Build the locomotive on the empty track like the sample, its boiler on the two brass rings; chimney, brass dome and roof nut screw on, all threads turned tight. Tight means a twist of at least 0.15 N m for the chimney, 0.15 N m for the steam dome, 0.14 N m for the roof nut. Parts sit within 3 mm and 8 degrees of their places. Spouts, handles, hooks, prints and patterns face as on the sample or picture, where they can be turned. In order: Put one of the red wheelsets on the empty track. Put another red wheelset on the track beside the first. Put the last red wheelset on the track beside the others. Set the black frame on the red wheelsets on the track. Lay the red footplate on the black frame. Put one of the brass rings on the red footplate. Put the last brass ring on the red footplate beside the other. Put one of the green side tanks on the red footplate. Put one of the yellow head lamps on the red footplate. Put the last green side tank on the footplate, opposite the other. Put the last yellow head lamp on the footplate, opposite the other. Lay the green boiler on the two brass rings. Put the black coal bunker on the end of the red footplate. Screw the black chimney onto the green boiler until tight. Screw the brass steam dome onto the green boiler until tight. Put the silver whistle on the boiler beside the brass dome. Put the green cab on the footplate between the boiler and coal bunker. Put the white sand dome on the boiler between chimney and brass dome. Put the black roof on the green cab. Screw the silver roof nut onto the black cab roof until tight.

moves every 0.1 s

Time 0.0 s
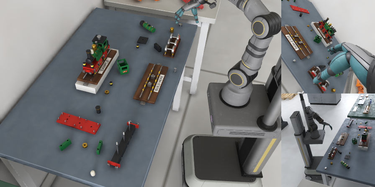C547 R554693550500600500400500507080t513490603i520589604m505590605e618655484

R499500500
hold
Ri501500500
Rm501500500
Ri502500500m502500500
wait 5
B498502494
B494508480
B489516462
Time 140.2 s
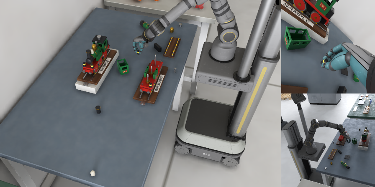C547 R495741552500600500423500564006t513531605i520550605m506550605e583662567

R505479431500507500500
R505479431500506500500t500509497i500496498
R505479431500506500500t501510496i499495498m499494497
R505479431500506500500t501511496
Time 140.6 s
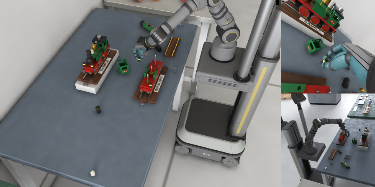C547 R496736532500600500427500568005t513532605i520550605m506550605e579665560

R505479432499507500500e478522470
R505479432499506500500
R504480432499506500500
R504483434500505500500
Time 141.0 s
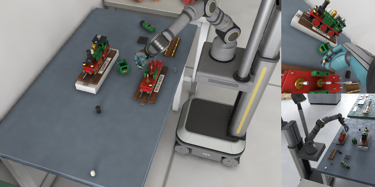C547 R498728507500600500432500574005t513532604i520550605m505549605e572673549

R504497443500504500500
R504511456
R503522473
R501524486
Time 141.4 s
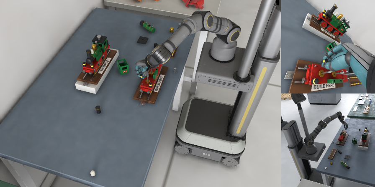C547 R499730494500600500435500576005t513532604i520550605m505549605e569683537

R500518495t500506498i500497499m500496498
R500510499
hold
hold
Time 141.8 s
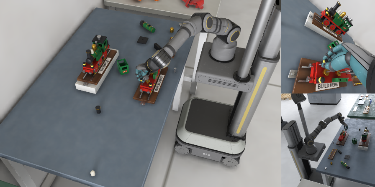C547 R499735493500600500435500576005t513531604i520550605m505549605e568685536

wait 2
R501502501
R501504501
R501505501501500501500
R501505501
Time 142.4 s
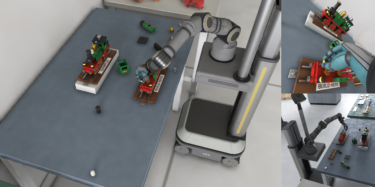C547 R499736493500600500434500576005t513531604i520550605m505549605e568685536

R501506500
R501506500500500500500
R500507500
R500506501
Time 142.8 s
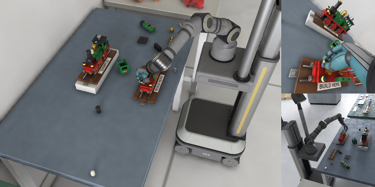C547 R500738492499600501434499576005t513531604i520550605m505549605e568685535

R500505501
hold
hold
hold
Rt500504499i500498500m500498500
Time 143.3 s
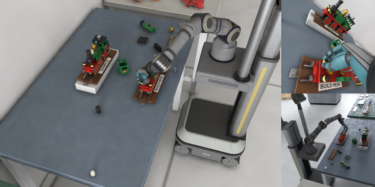C547 R500739492499600501434499576005t513531604i520550605m505549605e568685535

R500500501t500499500i500501500m500500501
Rm500501500
Rt500498500i500502500m500502500
R500499501t500498500i500503500m500503499
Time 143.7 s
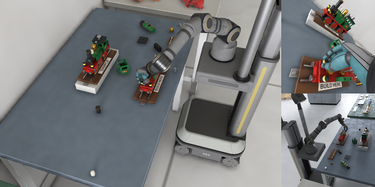C547 R500739492499600501434499576008t513530605i520551605m505550605e568685535

R500499501t500497500i500503500m500503500
Rt500491500i500508500m500508500
Rt500486500i500513500m500513500
Rt500486500i500513500m500512500
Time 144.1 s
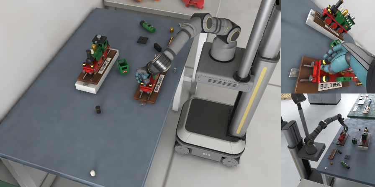C547 R500739492499600501434499576025t512522605i520559605m505559605e568685535

Ri500507500
hold
hold
hold
hold
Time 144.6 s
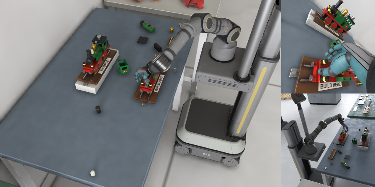C547 R500739492499600501434499576041t512512605i520566605m505566605e568685535

R500494501
R500483501
R500469502
R500458503
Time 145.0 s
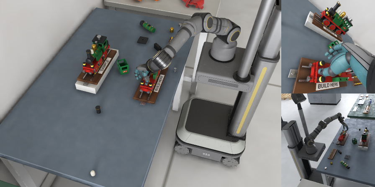C547 R500734493499600501434499576041t512512605i520566605m505566605e569685535

R501454511
R502456523500501500500
R503467540500505500500
R503483555500510500500e508469536
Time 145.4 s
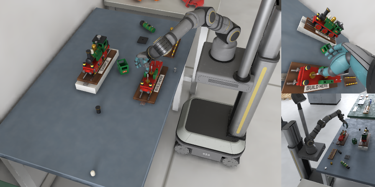C547 R500721500499600500436499577041t512512605i520566605m505566605e571679539

R504497565500516500500
R504506569500520499500
R505510571500523499500
R505511571500525499500
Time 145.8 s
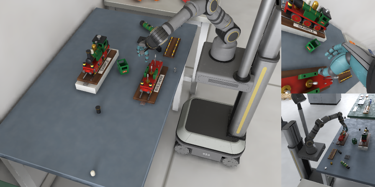C547 R501723521500600500454500589041t512512605i520566605m505566605e574671550

R505512571500525500500
R504512571500525500500
R504512571500525500500
R504511571500525499500
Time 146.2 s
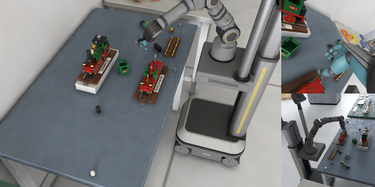C547 R502726541500600500477500597041t512512605i520566605m505566605e577667558

R505511571500525499500
R505512571500526500500
R505512571500526500500
R505512570500525500500
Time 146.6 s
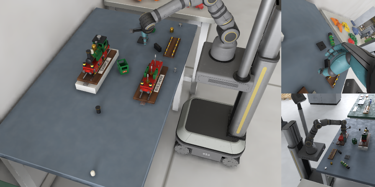C547 R504730563500600500505500600041t512512605i520566605m505566605e577666563

R504512570500525500500e493505521
R504512571501525500500
R504511571501525500500
R505512571500525500500
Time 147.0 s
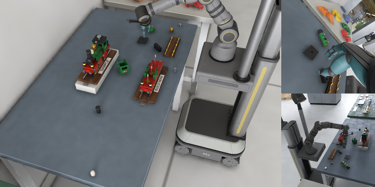C547 R505734588500600500535500594041t512512605i520566605m505566605e575667570

R505512570500525500500
R505512571500525500500
R505512571500525500500
R505512571500525500500
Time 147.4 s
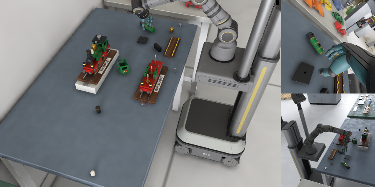C547 R507738610500600500559500581041t512512605i520566605m505566605e570672577

R505512570500523500500
R505512570500520500500
R504513561501514500500
R503516545501508500500
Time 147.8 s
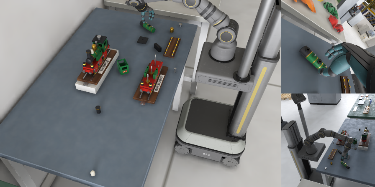C547 R508742631500600499575500566041t512512605i520566605m505566605e564681586

R502515527
R501511513
hold
R501502502500500500500
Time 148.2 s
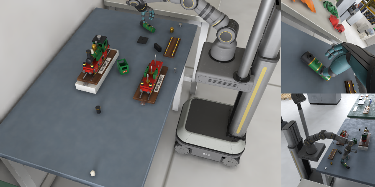C547 R508746636500600500576500565041t512512605i520566605m505566605e562685589

hold
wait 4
R500500499
hold
hold
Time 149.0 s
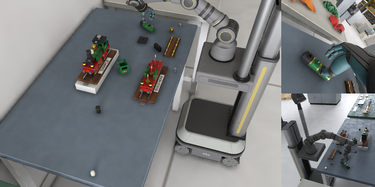C547 R508746635500600500576500565041t512512605i520566605m505566605e562685589

R500499500
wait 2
R500507500
R500515500500501500500
R500522499
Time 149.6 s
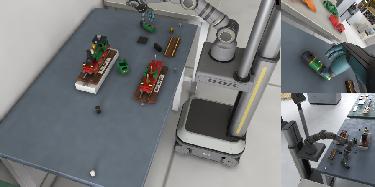C547 R508747635500600500576500565041t512512605i520566605m505566605e562685589

R500523500e498506505
R500521500
R500517500
R500511500
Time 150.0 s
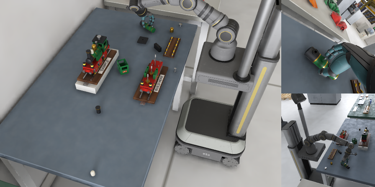C547 R508754635500600500577500564041t512512605i520566605m505566605e561687590

hold
hold
hold
hold
Rt500506500i500495500m500495500
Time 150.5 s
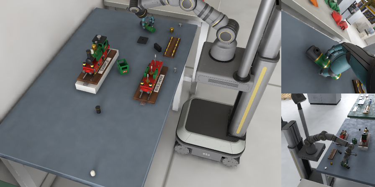C547 R508756635500600500577500564041t512512605i520566605m505566605e561688590

R500500500
Rt500506500i500495500m500495500
Rt500505500i500495500m500495500
R500500501t500505500i500495500m500495500
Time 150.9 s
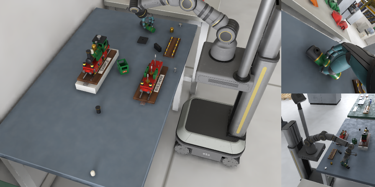C547 R508756635500600500577500564028t512519605i521560605m505560606e561688590

Rt500501500i499500500m500499500
Rt501510497i499497499m500496498
Rt502519494i499493498m500492497
Rt503525492i499489497m500489496
R500500500t502523492i499489497
